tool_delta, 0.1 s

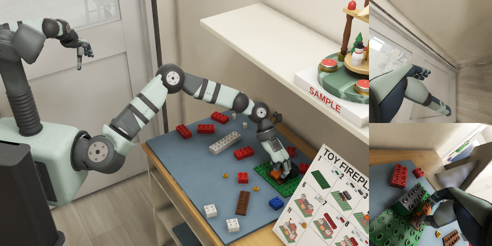R 249 1011 1057, 1 100 -1, 51 -2 -86, 27, tips 13 19 104, 21 58 105, 6 59 105, -9 36 46. L -418 829 1498, 0 100 0, -28 0 -96, 81, tips 13 10 103, 18 -89 104, 3 -89 105, -11 -90 102. Base. Camera 1063, -3 61 80, 100 5 0

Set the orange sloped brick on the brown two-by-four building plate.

R500500499500500500485t501517496i499491498m500493498r500500500 L500500500500500500500 B500500500
